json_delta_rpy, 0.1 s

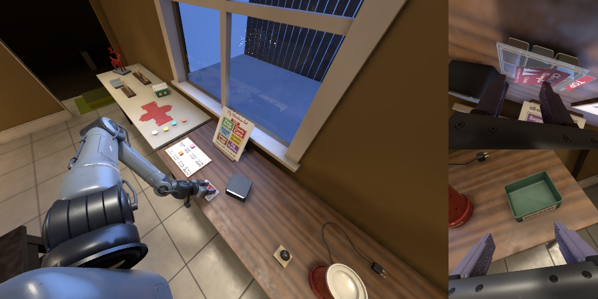R 372 -399 136, 71 -1 -71, -1 -100 0, 94. L 322 425 48, 68 4 -73, -21 97 -14, 54. Base. Head 59 51. Camera 200 66 838, 33 55 -77, 86 -51 0

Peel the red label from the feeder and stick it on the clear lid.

{"left": {"position": {"x": 0.9, "y": -3.6, "z": 0.2}, "rotation": {"roll": 1.0, "pitch": 0.2, "yaw": 0.0}}}
